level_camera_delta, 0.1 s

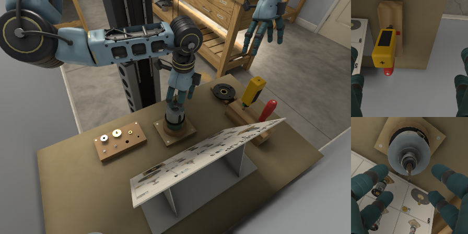R 27 430 393, 0 100 0, 45 0 90, 47, tips 19 -31 132, 19 32 132, -19 31 132, -19 -29 132. L 302 320 550, 17 95 -25, 83 0 55, 112, tips 19 66 131, 19 -66 131, -19 -66 131, -19 66 131. Base. Camera 1442, 2 80 60, 100 -2 0

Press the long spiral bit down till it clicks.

R500500500500500500558t500468500i500530500m500535499r500466500 L500500500i500500500 B500500500
